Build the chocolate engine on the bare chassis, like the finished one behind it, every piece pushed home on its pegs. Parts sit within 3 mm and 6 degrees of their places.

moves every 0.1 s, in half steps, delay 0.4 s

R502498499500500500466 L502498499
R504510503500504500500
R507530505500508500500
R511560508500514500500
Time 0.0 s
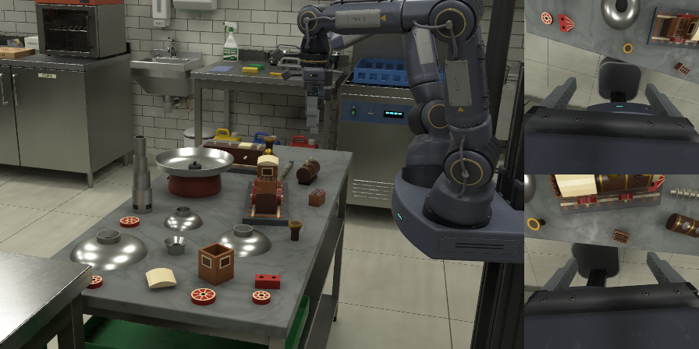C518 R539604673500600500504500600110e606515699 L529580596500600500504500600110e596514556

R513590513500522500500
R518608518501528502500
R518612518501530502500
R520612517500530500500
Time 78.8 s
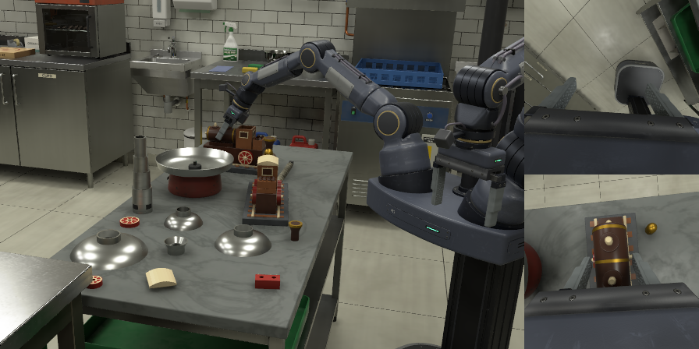C518 R464637770451587512524500597063e542555711 L593599501500600500445500584110e654515543

R504478498
R504456498
R502438499
R503430496500498500524
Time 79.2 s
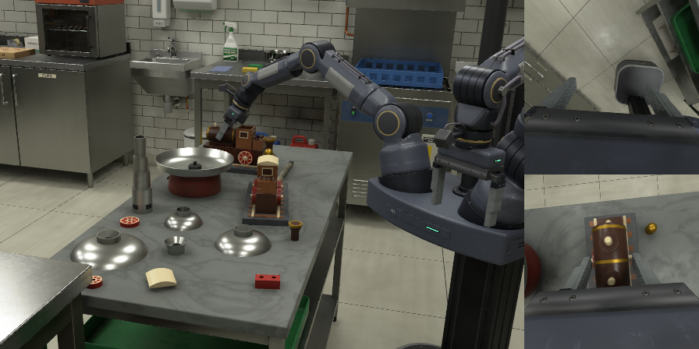C518 R464637770451587512524500597063e542555711 L593600501500600500445500584110e654515543

R501432475500488496500
R500446446498476492500
R498452416498462487500
R499458393498452483500
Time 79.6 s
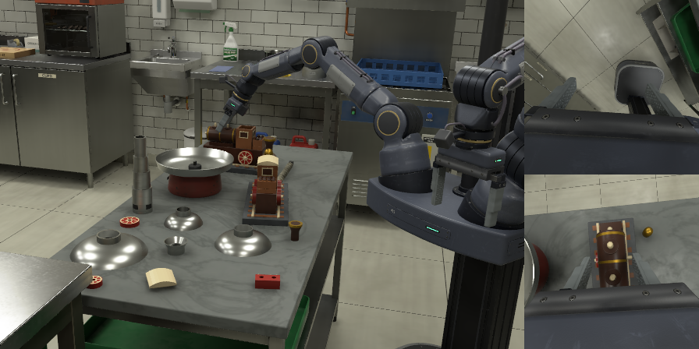C518 R464628770451587512524500597063e543552710 L593600501500600500445500584110e654515543

R499458379502446481500
R498460382502444481500
R498460382504444482500
R499466384507446483500
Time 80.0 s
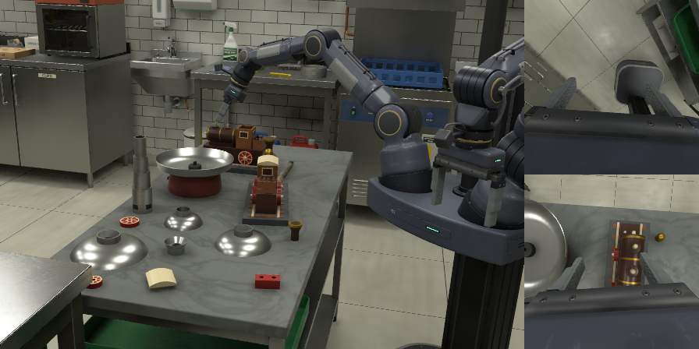C518 R463616757457590501502500600087e545545706 L593600501500600500445500584110e654515543

R499474379509444482500
R499484379509442482500
R498496382512442483500
R499508384513444487500
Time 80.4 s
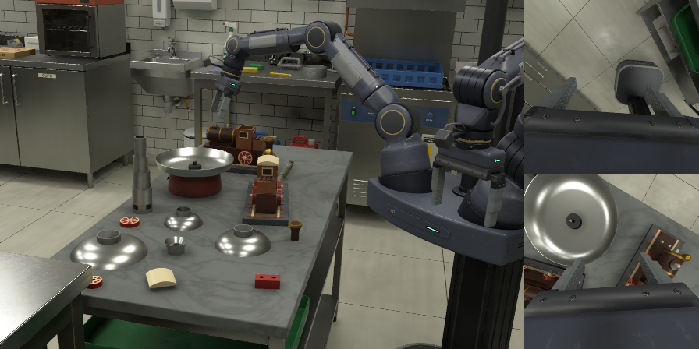C518 R462608731471595489462499592087e545539698 L593600501500600500445500584110e654515543

R498520385514444488500
R498528389515446490500
R497534387516444492500
R496534390517446494500
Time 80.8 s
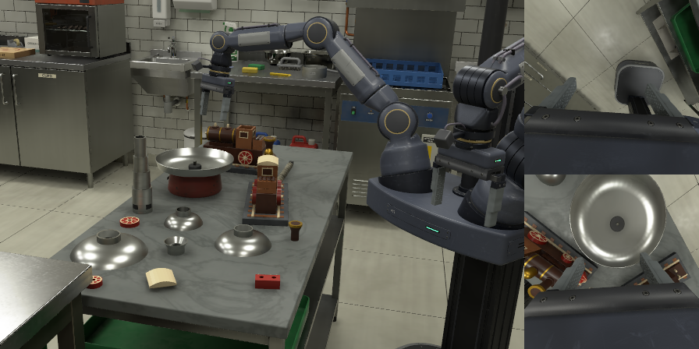C518 R461606705489599489426500568087e542536689 L593600501500600500445500584110e654515543

R495536393518448495500
R493536389519446497500
R491534395518446500500
R491536390518444500500
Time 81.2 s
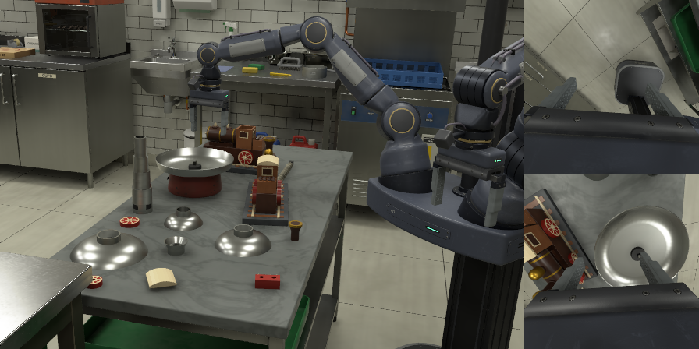C518 R460613681499600498405500532087e538536679 L593600501500600500445500584110e654515543

R489534389518446504500
R489534389517446507500
R490534391517446507500
R488534392515448508500
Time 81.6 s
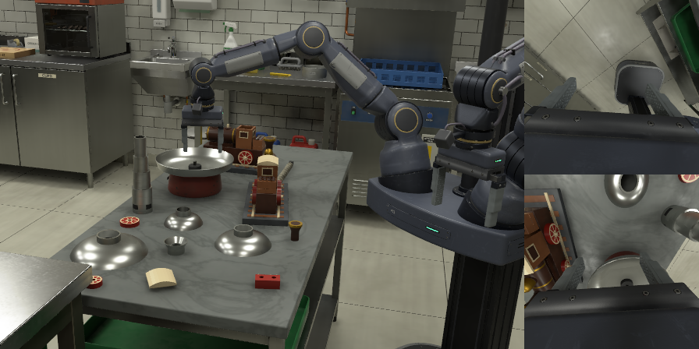C518 R458621657499599512400500491087e533539668 L593600501500600500445500584110e654515543

R486534388514446511500
R486534388515446512500
R487534386513446513500
R486534384512446514500
